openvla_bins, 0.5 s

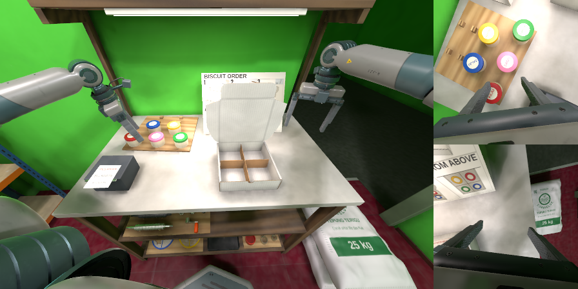R 370 -81 613, 0 75 66, 95 21 -23, 128. L -345 -51 630, 19 63 75, 54 58 -61, 86. Base. Camera 1294, 0 -75 -66

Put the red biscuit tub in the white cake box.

128 128 128 128 128 128 255 96 119 142 127 102 99 172 128 128 128
